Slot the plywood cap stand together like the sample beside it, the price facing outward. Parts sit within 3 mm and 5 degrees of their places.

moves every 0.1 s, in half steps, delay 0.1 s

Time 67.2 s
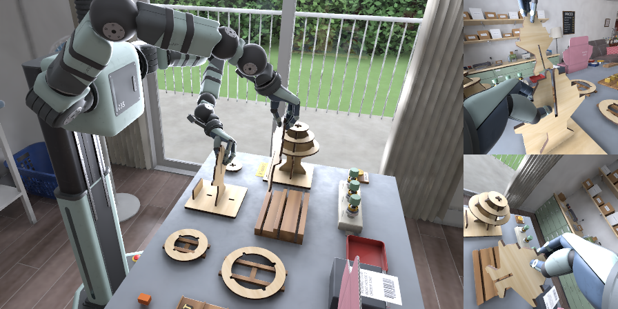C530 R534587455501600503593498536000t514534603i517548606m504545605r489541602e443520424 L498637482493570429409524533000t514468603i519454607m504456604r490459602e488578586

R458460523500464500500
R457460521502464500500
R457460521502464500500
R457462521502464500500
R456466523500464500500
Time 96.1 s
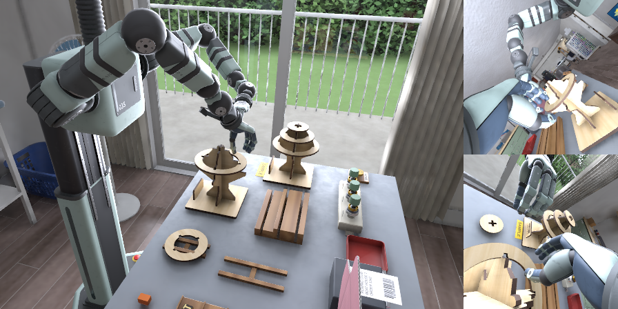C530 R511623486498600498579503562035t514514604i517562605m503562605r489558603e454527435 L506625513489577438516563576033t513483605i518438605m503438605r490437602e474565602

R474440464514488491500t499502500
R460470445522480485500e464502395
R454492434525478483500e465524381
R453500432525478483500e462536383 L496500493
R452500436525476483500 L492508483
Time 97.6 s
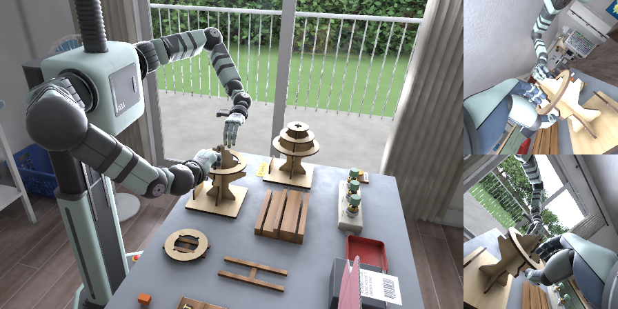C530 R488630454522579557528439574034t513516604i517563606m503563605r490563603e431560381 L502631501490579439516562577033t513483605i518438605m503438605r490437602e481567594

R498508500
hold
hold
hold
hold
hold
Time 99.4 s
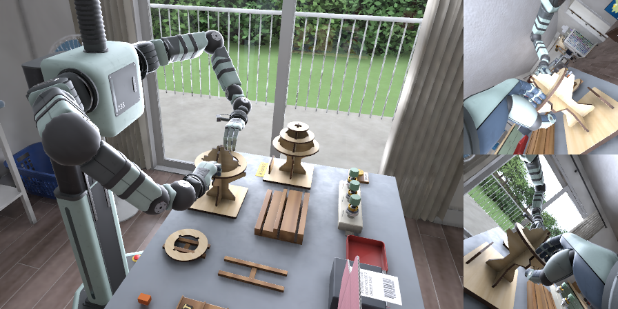C530 R488637454523578558528438573034t513516604i517563606m503563605r490563603e435566382 L502637501490579440516561578034t513483605i518437605m503437605r490437602e483570592

R498520500 L500518500
R498518500 L498518500i500501500
Rm500499500 L498512500m500502501
Rm500498500 L498504502m500502501
R498494500 L498494502m500503501
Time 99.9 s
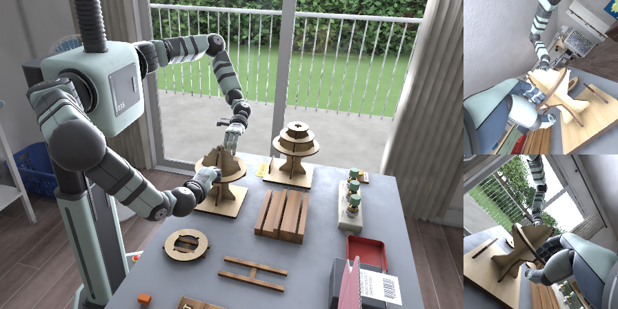C530 R488640454523578558528438573035t513516604i518563605m503564605r490563603e436568382 L503641501490579439517561577034t513483605i518437606m503436605r490437602e484572591

R497484496 L499484504i500502500
R495472487 L501474514m500504499
R490466473 L503466526i500500499m500500499
R484466462m500501500 L506464538i500499500
R483468455 L509468545m500498500
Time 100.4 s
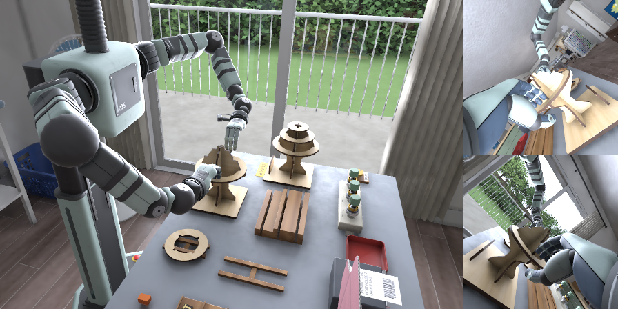C530 R487635450523578558528438573034t513516604i518563605m503562605r490563603e430563380 L504635505490579440516561578032t513483605i518439605m503439605r490437602e480568596

R484476454 L511476545
R488484462 L510484537
R493492477 L505492524
L502496508
hold
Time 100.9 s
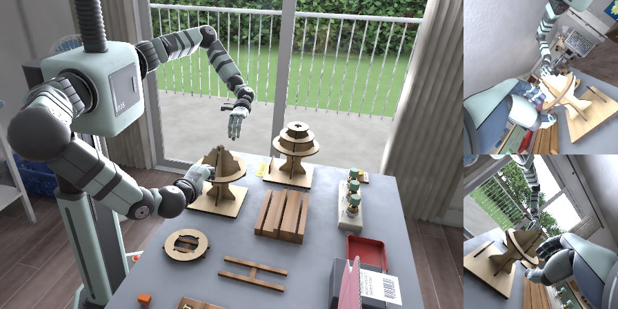C530 R484630441523578558528438573034t513516604i518563605m503563605r490563603e424560377 L506631514490579440516561578033t513483605i518438605m503438605r490437602e476566600

hold
hold
hold
L496498499
hold
hold
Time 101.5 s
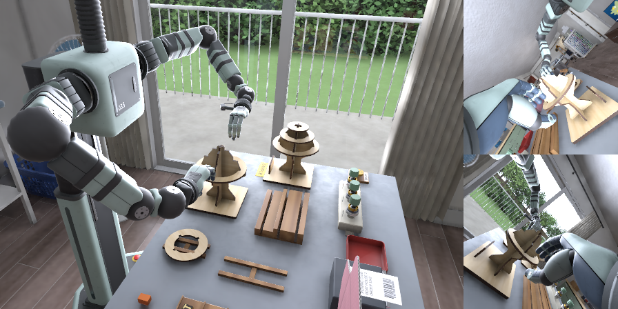C530 R485630441523578558528438573034t513516604i518563605m503563605r490563603e424560377 L506631514490579440516561578033t513483605i518438605m503438605r490437602e476566600

hold
Rt500499501i500501501m500499500
Rt500494502i499508502m500493497r500496498
Rt500484501i498517501m501481483r500483489
Rt500478499i496520499m501476467r501473472
Rt500479497i496518497m501482463r502476461
Ri498511498m500494476r502488466
Ri499505499m501499490r501497480
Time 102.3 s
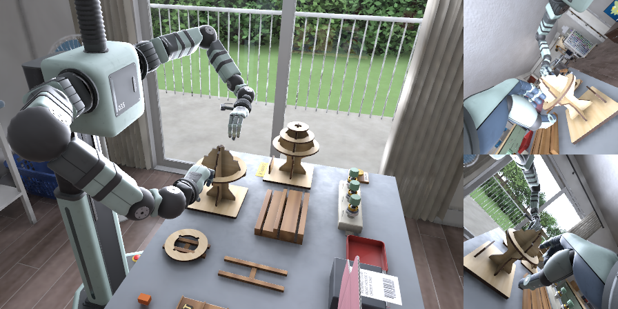C530 R485630441523578558528438573056t513493604i514586605m505537569r491534569e424560377 L506631514490579440516561578033t513483605i518438605m503438605r490437602e476566600

Rt500498500m501500496
Rr500500497
hold
R497502496498504502500t500509501i499497501 L495504505504496501500t500503500i500497500m500497500r500497500
R498506490495514507500t500512501i499494501 L494510511513490502500t500507500i500493500m500493500r500493500
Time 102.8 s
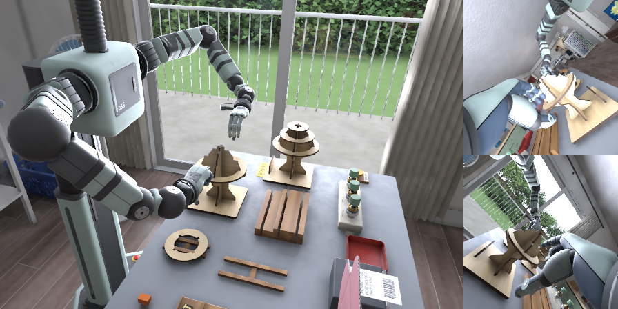C530 R485630441523579557528438573061t512490603i513589604m506537563r492534556e423560377 L506631514490580440516561578033t513483605i518438605m503438605r490437602e475566601

R497508484494524511500t500514501i500491501e474494491 L495516515518484500500t500510500i500490500m500490500r500490500
R498512482493530514500t500512500i500490500 L494522522525480501500t500512500i500489500m500489500r500489500e479486517
R498514480491532514500t500512500i500490500 L493526524529478502500t500512500i500489500m500489500r500489500e479492517
R498514480491532516500t500506500i500489500 L495528524529478502500t500512500i500489500m500489500r500489500e484488511
R500512480491532516500t500505500i500494500 L496530521529478500500t500512499i500492500m500489500r500490500e494486501
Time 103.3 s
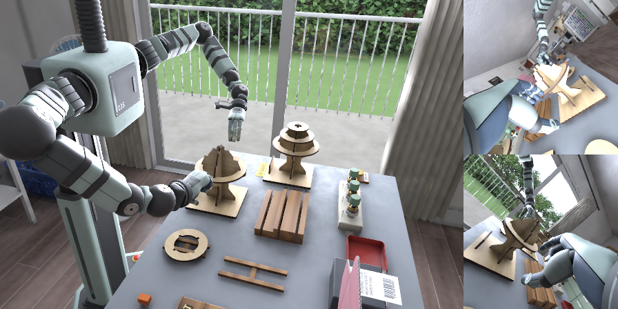C530 R485634436526585546552447567034t513509604i513575605m506537563r492534556e417558375 L505637520497590457500543590063t513498605i518423606m503423605r490423602e470562605

R500514480491532516500i500494500 L498534519529478500500t500511498i500492499m500489500r500489500e496488501
R500514480491532514500i500498500 L497538517529478502500i500493499
R500514480491532514500t501508499i501491500m500500498r500500498 L495542515529478502500t500504499
R500514480491532516500t500501500i500498500m500499500r500500499 L496546511529478502500
R500516480491532516500t500506499i500493499m500500499 L498552509529478502500
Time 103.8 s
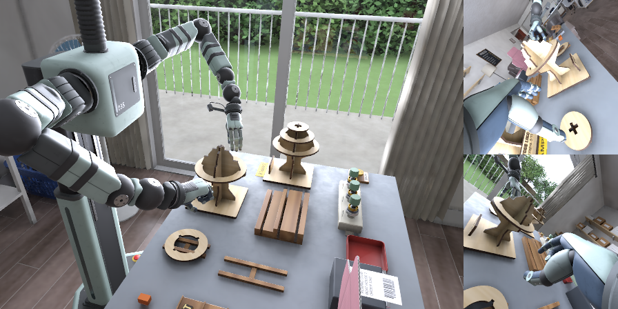C530 R485638430525592532577462551023t513515604i513565605m506537562r492534555e413555375 L505648525502598482480518596081t513511603i518412605m503411605r490410602e472560602

R500518482491532514500t500497500i500502500m500500501r500500501 L499550504525482501500
R501518484491532514500i500502500 L498544500518486500500
R501520484491532516500 L498530498512490500500
R501522485491532516500
R500526488491532516500
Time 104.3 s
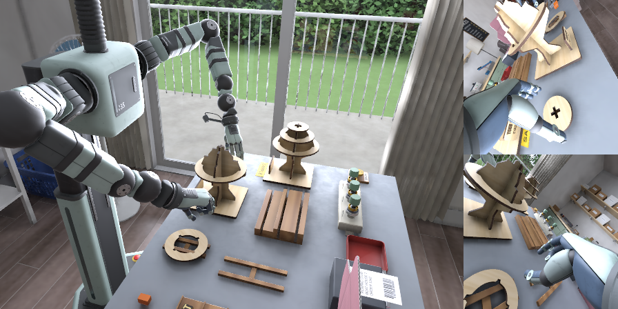C530 R486644425518597518594478527025t513513604i513566605m506537562r492534555e418552377 L505659526502600500467501594081t513511603i518412605m503411605r490410602e479560595

R500528488491532516500 L498498502500500500500
R500532490491532516500
R502536491491532514500
R503540493491532514500
R501546496491532516500
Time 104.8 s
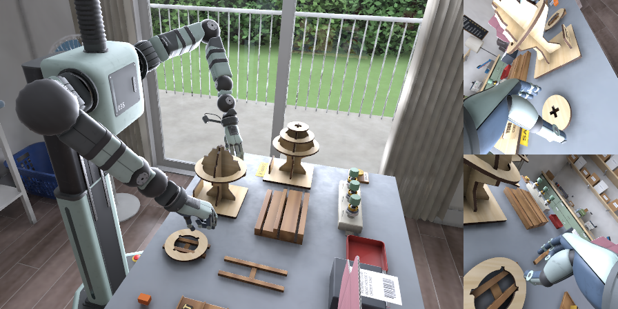C530 R486653421507600507600493499026t513513604i513566605m506537563r492534555e433550385 L505659527502600500467501594081t513511603i518412605m503411605r490410602e479560595

R500544500493528514500
R498534502494522509500
R498522500497514505500
R498508500498506502500
hold
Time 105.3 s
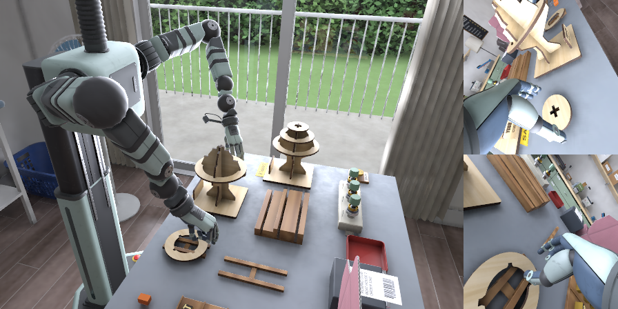C530 R486662421498600501598502480026t513513604i513566605m506537563r492534555e446553394 L505659527502600500467501594081t513511603i518412605m503411605r490410602e479560595

hold
hold
hold
hold
hold
L498500500
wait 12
R498502498
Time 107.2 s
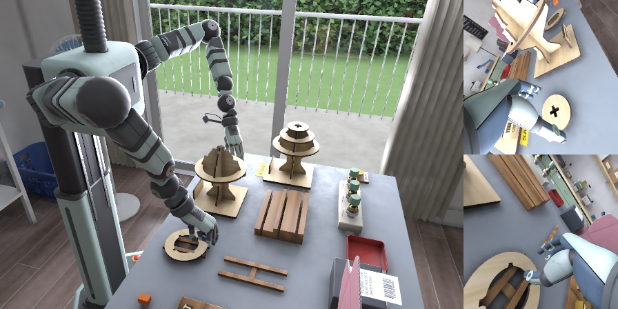C530 R486662421498600501598502479026t513513604i513566605m506537563r492534555e446552394 L505659527502600500467501594081t513511603i518412605m503411605r490410602e479560595

R496506499500504500500
R496508499500506500500
R496508499500506500500
R498508498
R498508498500502502500
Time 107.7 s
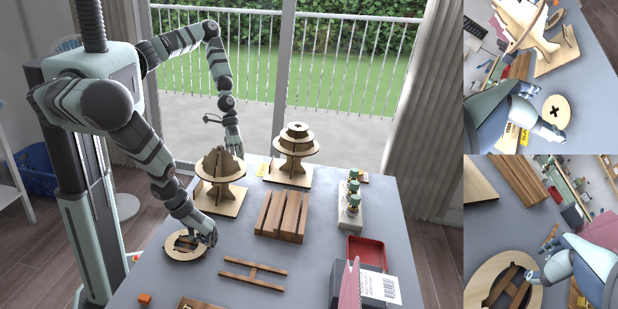C530 R486664421498600501597502476026t513513604i513566605m506537563r492534555e447554394 L505659527502600500467501594081t513511603i518412605m503411605r490410602e479560595

R496508499500502502500e504514499
R496508501500502500500
R498510500
R498510500
R498508498
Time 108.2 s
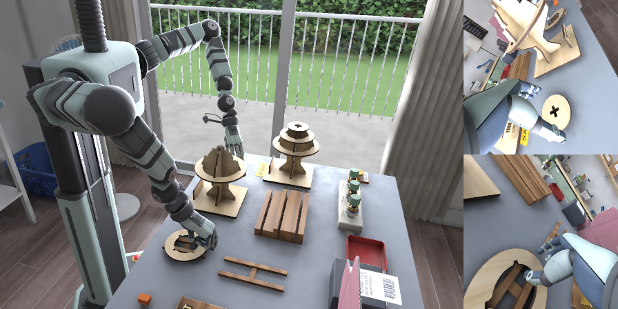C530 R486667421497600501597503474026t513513604i513566605m506537563r492534555e448557394 L505659527502600500467501594081t513511603i518412605m503411605r490410602e479560595

R498508498
R498508500
hold
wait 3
R496498499t500504500i500497500
R492498500t500505500i500495500
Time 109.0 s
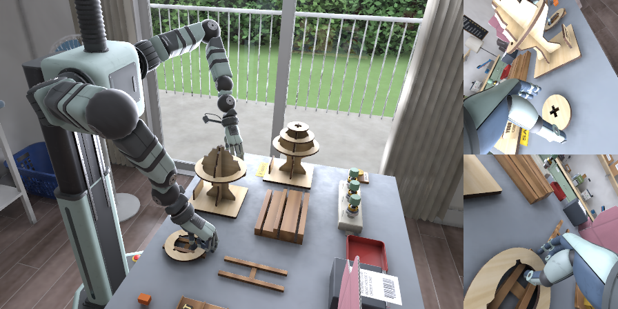C530 R486668421497600501597503474026t513513604i513566605m506537563r492534555e448558394 L505659527502600500467501594081t513511603i518412605m503411605r490410602e479560595

R492500502
R492500502t500504500i500496500
R492498502t500503500i500496500
R492498502t500503500i500496500
R492500502t500503500i500496500
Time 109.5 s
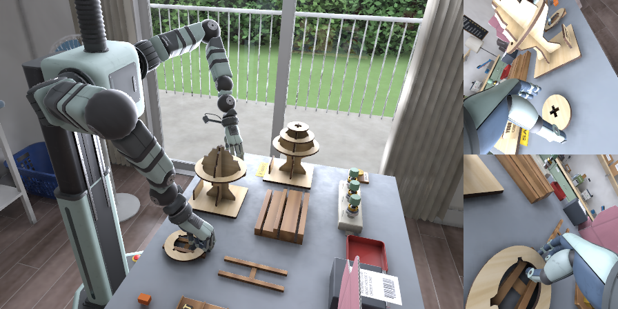C530 R484668421497600501597503474017t513519604i513559605m506537562r492534555e448558394 L505659527502600500467501594081t513511603i518412605m503411605r490410602e479560595

R492500502t500503500i500496500
Rt500503500i500496500
Ri500497499
Rt500508498i501492498m500500498r500500498
Rt501514496i502486496m500500497
Rt501515496r500500497
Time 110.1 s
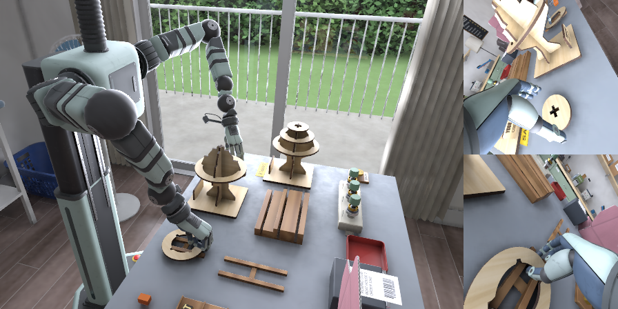C530 R483668421497600501597503474013t513521604i513556605m506537562r492534554e448558394 L505659527502600500467501594081t513511603i518412605m503411605r490410602e479560595

Rt501515496i502485496m500500497
Rm500500497r500500498
Rt502515496r500500498
hold
hold
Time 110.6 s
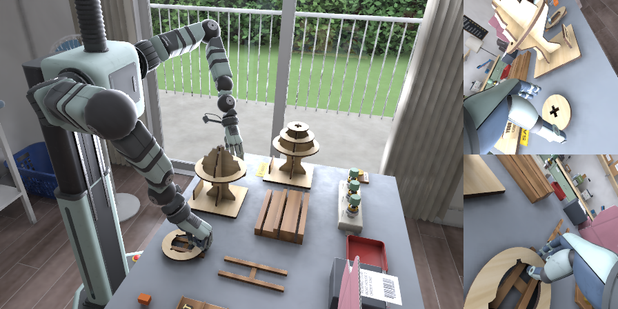C530 R483668421497600501597503474012t513522604i513555605m506537557r492534551e448558394 L505659527502600500467501594081t513511603i518412605m503411605r490410602e479560595

hold
Rt501515496
Rt500515496
hold
hold
hold
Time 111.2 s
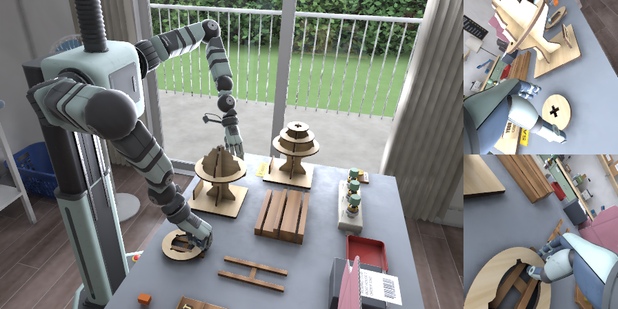C530 R483668421497600501597503474012t513522604i513555605m506537557r492534551e448558394 L505659527502600500467501594081t513511603i518412605m503411605r490410602e479560595

hold
hold
R498474500
R498446500500498500500
R499420506500490500500 L498498500
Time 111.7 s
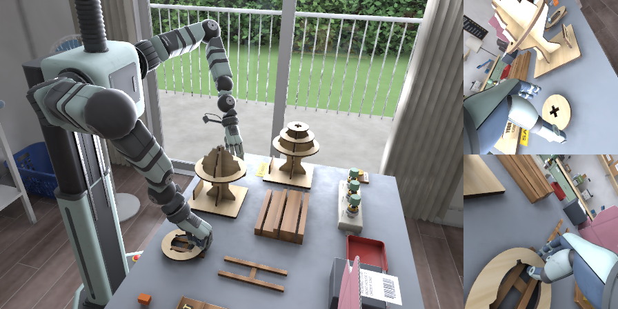C530 R484665421497600501597503475012t512522604i513555605m506537557r492534551e446553394 L505659527502600500467501594081t513511603i518412605m503411605r490410602e479560595

R501406514500484500500
R504396518500480500500
R504394518500478500500e441424502
R506392519500478500500e435430503
R506396521500478500500
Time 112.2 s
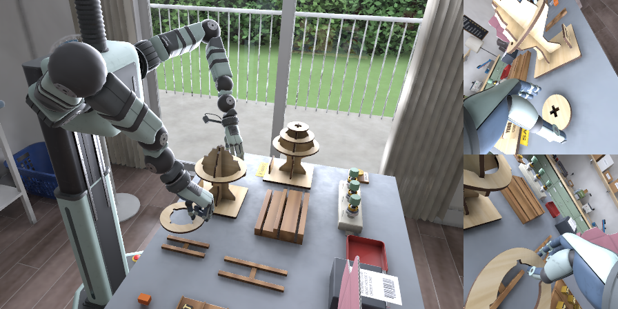C530 R485639426497600501600503491012t512522604i513555605m506537557r492534551e432533394 L505659527502600500467501594081t513511603i518412605m503411605r490410602e479560595

R510400531500478500500
R515406544500476500500
R523424563500476502500
R529442580500476502500
R535464591500480500500
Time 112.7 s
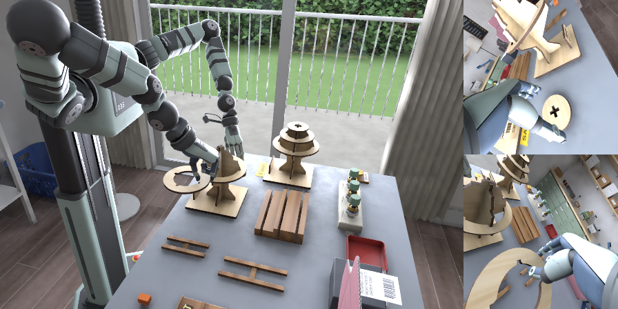C530 R489615438497600500599503513012t512522604i513555605m506537557r492534551e425519403 L505659527502600500467501594081t513511603i518412605m503411605r490410602e479560595

R536484597500482500500
R537496601500482500500
R537498601502482498500
R535498601502484498500e556510562
R534500595500484500500
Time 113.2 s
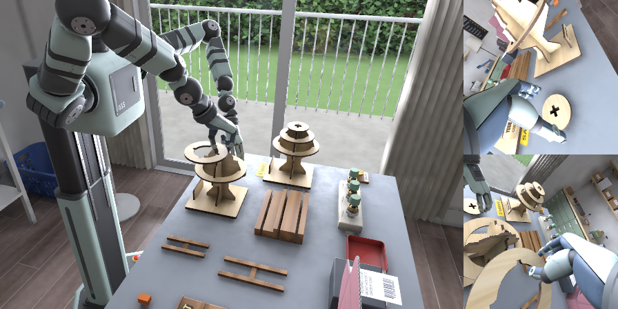C530 R500612464497600499595503530012t512522604i513555605m506537557r492534551e439518421 L506659527502600500467501594081t513511603i518412605m503411605r490410602e479560595

R529512584500486500500
R524524567502488500500 L498498498
R512534540
R502538512
R498524498500500498500
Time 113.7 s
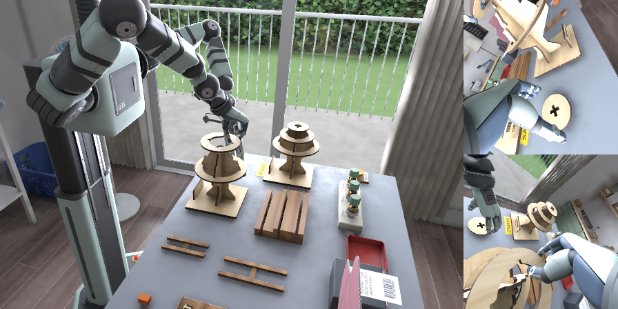C530 R506618482497600499592503539012t512522604i513555605m506537557r492534551e450523432 L506659527502600500467501594081t513511603i518412605m503411605r490410602e479560595

hold
hold
hold
R498500498
hold
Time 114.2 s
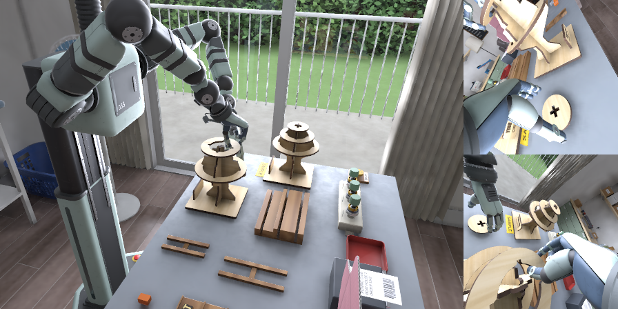C530 R506620482498600499592503539012t512522604i513555605m506537557r492534551e450524433 L505659527502600500467501594081t513511603i518412605m503411605r490410602e479560595

hold
hold
R496506499500502500500
R498514500500504500500
R498518502
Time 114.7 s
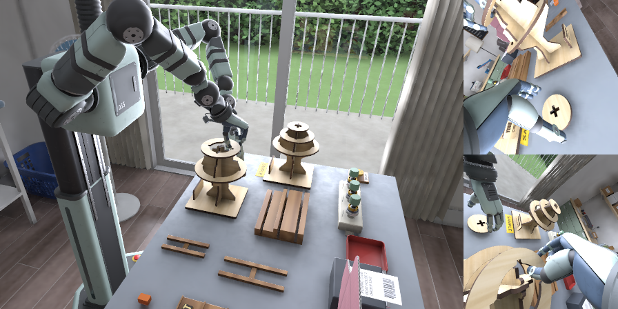C530 R506621482498600499592503538012t512522604i513555605m506537557r492534551e451525433 L505659527502600500467501594081t513511603i518412605m503411605r490410602e479560595

R498516500500502498500
R498514498500502498500
R498512498
R498510498
R498510498
